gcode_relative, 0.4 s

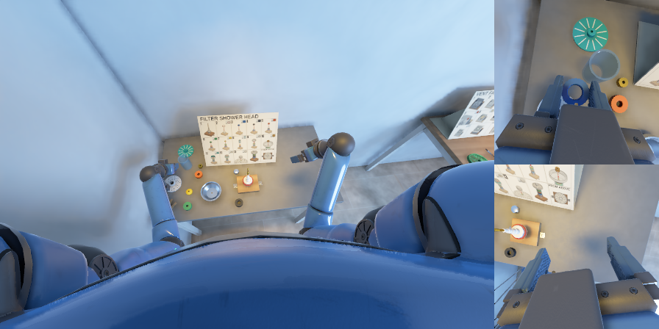R 457 -299 275, 41 15 -90, 34 -94 0, 94. L 573 340 105, 61 -3 -79, -5 -100 -1, 43. Base. Camera 94 -8 905, 48 -6 -88, -12 -99 0

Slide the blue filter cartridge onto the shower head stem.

T2 G91 G1 X-27.8 Y-98.3 Z39.9 A-0.1 B0.0 C-10.3 S34.6
